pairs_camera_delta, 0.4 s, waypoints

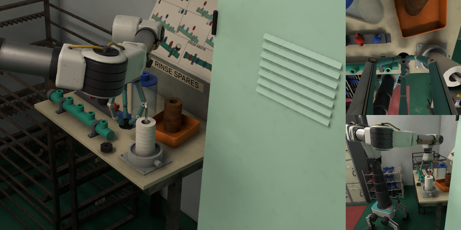R -140 16 1695, -5 86 51, 17 51 -84, 14, tips 0 -12 199, 12 7 199, -12 7 199. Base. Camera 951, 5 -86 -50

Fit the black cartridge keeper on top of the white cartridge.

position x=+15 y=-136 z=-93 rotation rx=-0.1 ry=-3.1 rz=-2.0 grip=-14 thumb thumb_x=+0 thumb_y=+9 thumb_z=-3 index index_x=-13 index_y=-7 index_z=-5 middle middle_x=+15 middle_y=-9 middle_z=-5 | base forward=+0 left=+0 turn_left=+0.0
